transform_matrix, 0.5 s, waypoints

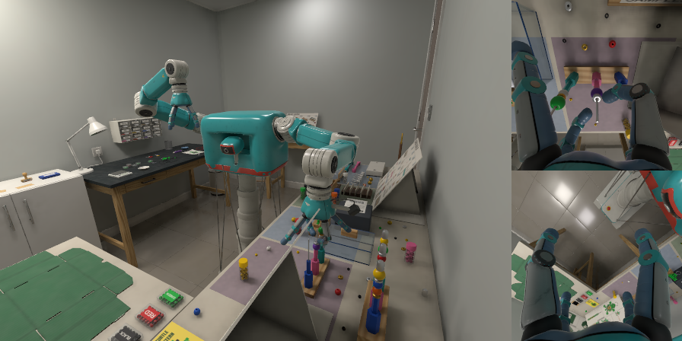R 350 -60 397, 0 0 -100, 0 100 0, 126, tips 0 -73 123, 72 0 123, 0 72 123, -72 0 123. L 494 556 121, 1 -1 -100, 69 72 0, 24, tips 0 19 111, 96 0 108, 0 -18 111, -94 0 111. Base. Camera 1051 728 496, -81 -51 -29, -53 85 -5
right matrix: -1.000 0.000 -0.002 0.350 0.000 1.000 0.000 -0.060 0.002 0.000 -1.000 0.397; gripper: 0.126; thumb: 0.000 -0.073 0.123; index: 0.072 0.000 0.123; middle: 0.000 0.072 0.123; ring: -0.072 0.000 0.123
left matrix: -0.719 0.695 0.010 0.494 0.694 0.719 -0.009 0.556 -0.013 0.000 -1.000 0.121; gripper: 0.024; thumb: 0.000 0.019 0.111; index: 0.096 0.000 0.108; middle: 0.000 -0.018 0.111; ring: -0.094 0.000 0.111
base: 0.000 0.000 0.000

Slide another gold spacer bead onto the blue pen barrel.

right matrix: -1.000 0.000 -0.001 0.349 0.000 1.000 0.000 -0.060 0.001 0.000 -1.000 0.398
left matrix: -0.885 0.466 0.012 0.484 0.466 0.885 -0.005 0.580 -0.013 0.001 -1.000 0.187; index: 0.095 0.000 0.109; middle: 0.000 -0.019 0.111; ring: -0.097 0.000 0.108
